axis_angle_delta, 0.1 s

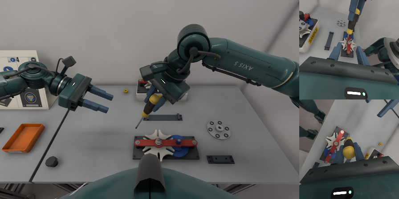R 398 -8 254, 4 39 -92, 69 66 30, 29. L 409 139 243, -8 -88 -46, -100 7 4, 46. Base. Head 0 46. Camera 110 0 567, 70 0 -72, 0 -100 0

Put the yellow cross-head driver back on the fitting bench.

right position: 0.3 2.6 -0.1; rotation: 0.16 -0.39 0.91 18.8; gripper: 0.0
left position: 0.0 0.0 0.0; rotation: -0.33 0.15 -0.93 0.1
base: 0.0 0.0 0.0
head: 0.1 -0.1
